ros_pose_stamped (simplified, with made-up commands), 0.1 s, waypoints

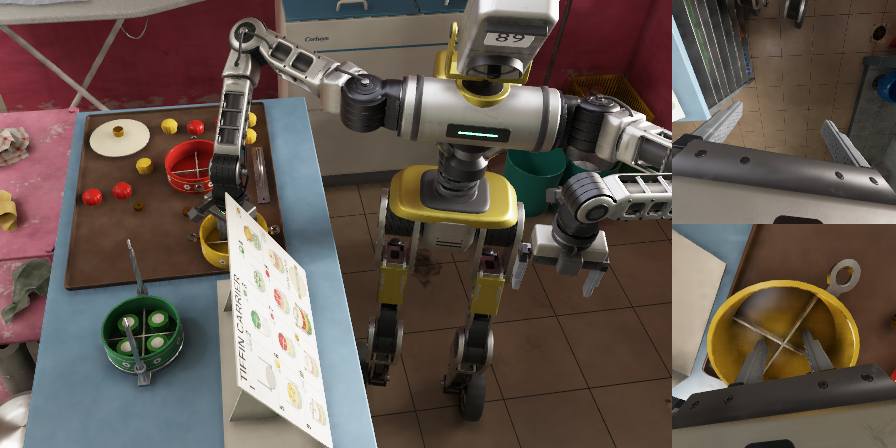R 140 -488 22, 0 0 -100, -50 -87 -1, 49. L 379 137 265, 0 0 -100, 0 100 0, 110. Base. Camera 1161 -170 1189, -68 -6 -73, -12 99 3
right_pose: {position: {x: 0.1401, y: -0.4883, z: 0.0218}, orientation: {x: -0.966, y: 0.257, z: -0.001, w: 0.003}}
right_gripper: {position: 0.0485}
left_pose: {position: {x: 0.3793, y: 0.1371, z: 0.2654}, orientation: {x: -0.001, y: 1.000, z: 0.000, w: 0.001}}
left_gripper: {position: 0.1100}
base: {forward: 0.0000, left: 0.0000, turn_left: 0.000}

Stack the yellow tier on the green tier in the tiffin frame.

right_pose: {position: {x: 0.1401, y: -0.4883, z: 0.0218}, orientation: {x: -0.966, y: 0.259, z: -0.006, w: 0.002}}
right_gripper: {position: 0.0137}
left_pose: {position: {x: 0.3793, y: 0.1373, z: 0.2652}, orientation: {x: -0.001, y: 1.000, z: 0.000, w: 0.000}}
